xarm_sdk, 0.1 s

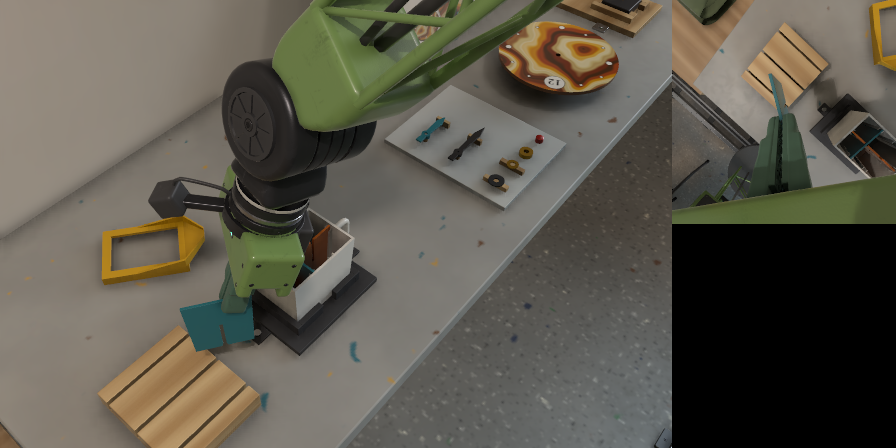R 623 210 176, 18 28 -94, 83 -56 0, 2. Camera 299 427 743, 42 -49 -76, -75 -66 0
arm.set_servo_cartesian([623.4, 210.5, 176.0, -179.7, -19.2, 56.1])
arm.set_gripper_position(16)

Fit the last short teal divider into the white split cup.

arm.set_servo_cartesian([628.3, 186.5, 177.0, -179.7, -19.2, 47.1])
arm.set_gripper_position(4)
